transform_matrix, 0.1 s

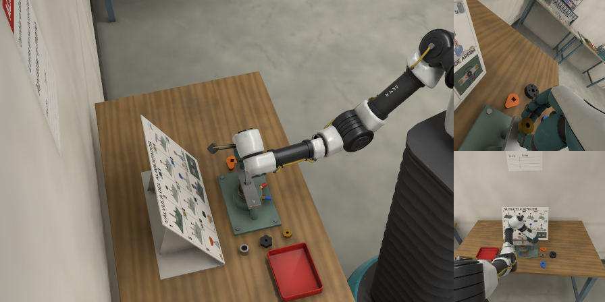R 493 -437 114, 0 0 -100, -37 -93 0, 21, tips 15 28 125, 24 64 126, 7 64 126, -10 40 66, -21 39 59. Base. Camera 1062 681 1562, -28 -61 -74, -88 48 -5
matrix: 0.929 -0.370 -0.002 0.493 -0.370 -0.929 -0.002 -0.437 -0.001 0.002 -1.000 0.114; gripper: 0.021; thumb: 0.015 0.028 0.125; index: 0.024 0.064 0.126; middle: 0.007 0.064 0.126; ring: -0.010 0.040 0.066; little: -0.021 0.039 0.059
base: 0.000 0.000 0.000

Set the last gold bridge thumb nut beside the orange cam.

matrix: 0.988 -0.154 -0.002 0.493 -0.154 -0.988 -0.001 -0.437 -0.002 0.001 -1.000 0.113; gripper: 0.004; thumb: 0.017 0.047 0.119; index: 0.022 0.055 0.123; middle: 0.006 0.053 0.122; ring: -0.010 0.040 0.063; little: -0.021 0.039 0.057
